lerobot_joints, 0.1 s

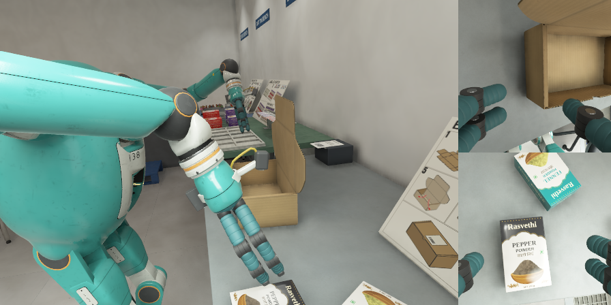R joints 58 99 -57 124 -111 59 -46, 451 -402 942, 44 -8 -89, 9 -99 14, 91, tips 0 -55 145, 12 54 146, -12 54 147. L joints 56 65 -24 108 -88 88 -44, 473 213 1006, 16 -43 -89, -8 -90 42, 50, tips 0 34 145, 12 -33 146, -12 -33 147. Torso joints 472. Base. Camera 425 -733 1197, -2 96 -29, 100 -1 -9
{"right_j1.pos": 58.0, "right_j2.pos": 99.3, "right_j3.pos": -56.9, "right_j4.pos": 123.6, "right_j5.pos": -111.3, "right_j6.pos": 59.1, "right_j7.pos": -45.6, "right_grip.pos": 73, "right_thumb_x.pos": 0.0, "right_thumb_y.pos": -54.8, "right_thumb_z.pos": 145.4, "right_index_x.pos": 11.5, "right_index_y.pos": 53.9, "right_index_z.pos": 146.4, "right_middle_x.pos": -11.5, "right_middle_y.pos": 53.8, "right_middle_z.pos": 146.7, "left_j1.pos": 55.5, "left_j2.pos": 64.9, "left_j3.pos": -23.6, "left_j4.pos": 108.0, "left_j5.pos": -87.7, "left_j6.pos": 87.8, "left_j7.pos": -44.4, "left_grip.pos": 39, "left_thumb_x.pos": 0.0, "left_thumb_y.pos": 33.9, "left_thumb_z.pos": 145.4, "left_index_x.pos": 11.5, "left_index_y.pos": -32.9, "left_index_z.pos": 146.4, "left_middle_x.pos": -11.5, "left_middle_y.pos": -32.9, "left_middle_z.pos": 146.5, "t1.pos": 472.2, "forward.pos": 0.0, "left.pos": 0.0, "turn_left.pos": 0.0}

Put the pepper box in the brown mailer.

{"right_j1.pos": 56.8, "right_j2.pos": 94.6, "right_j3.pos": -58.3, "right_j4.pos": 116.2, "right_j5.pos": -104.7, "right_j6.pos": 57.9, "right_j7.pos": -54.5, "right_grip.pos": 72, "right_thumb_x.pos": 0.0, "right_thumb_y.pos": -54.4, "right_thumb_z.pos": 145.4, "right_index_x.pos": 11.5, "right_index_y.pos": 53.5, "right_index_z.pos": 147.0, "right_middle_x.pos": -11.5, "right_middle_y.pos": 53.0, "right_middle_z.pos": 146.7, "left_j1.pos": 55.6, "left_j2.pos": 64.9, "left_j3.pos": -23.6, "left_j4.pos": 108.0, "left_j5.pos": -87.7, "left_j6.pos": 87.9, "left_j7.pos": -44.4, "left_grip.pos": 39, "left_thumb_x.pos": 0.0, "left_thumb_y.pos": 34.2, "left_thumb_z.pos": 145.4, "left_index_x.pos": 11.5, "left_index_y.pos": -32.7, "left_index_z.pos": 146.5, "left_middle_x.pos": -11.5, "left_middle_y.pos": -32.7, "left_middle_z.pos": 146.6, "t1.pos": 472.1, "forward.pos": -0.1, "left.pos": -0.1, "turn_left.pos": 0.0}
